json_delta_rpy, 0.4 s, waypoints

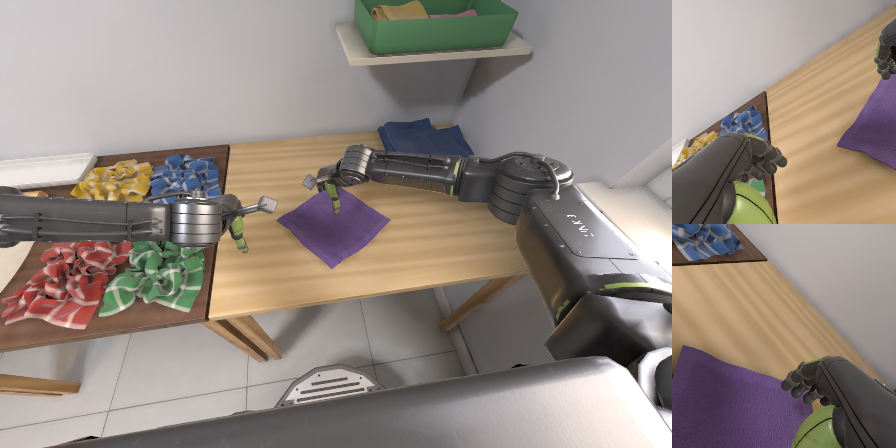R 593 -59 865, -3 3 -100, 95 31 -2, 81, tips 15 -1 124, 21 95 125, 4 95 125, -13 95 122, -28 96 107. L 460 156 940, 6 -3 -100, -98 -18 -6, 80, tips 15 1 124, 21 -94 126, 4 -94 125, -12 -94 122, -28 -95 107. Base. Head -8 54. Camera 97 -10 1430, 58 -8 -81, -14 -99 0

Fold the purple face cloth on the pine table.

{"right": {"position": {"x": 33.8, "y": -79.7, "z": -6.4}, "rotation": {"roll": 2.4, "pitch": -2.4, "yaw": 18.4}, "thumb": {"thumb_x": 0.1, "thumb_y": 0.9, "thumb_z": 0.0}, "index": {"index_x": 0.0, "index_y": -0.1, "index_z": 0.0}, "middle": {"middle_x": -0.5, "middle_y": 0.1, "middle_z": 0.0}, "ring": {"ring_x": 0.0, "ring_y": -0.6, "ring_z": -0.1}, "little": {"little_x": 0.0, "little_y": 0.4, "little_z": 0.0}}, "left": {"position": {"x": 51.1, "y": -123.0, "z": -77.9}, "rotation": {"roll": -1.7, "pitch": 1.0, "yaw": 20.0}, "grip": 0.83, "thumb": {"thumb_x": 0.1, "thumb_y": -0.1, "thumb_z": 0.0}, "index": {"index_x": 0.0, "index_y": -0.2, "index_z": 0.0}, "middle": {"middle_x": 0.0, "middle_y": -0.2, "middle_z": 0.0}, "ring": {"ring_x": 0.0, "ring_y": -0.2, "ring_z": 0.0}, "little": {"little_x": -0.1, "little_y": -0.9, "little_z": -0.1}}, "base": {"forward": 0.0, "left": -0.1, "turn_left": 0.0}}
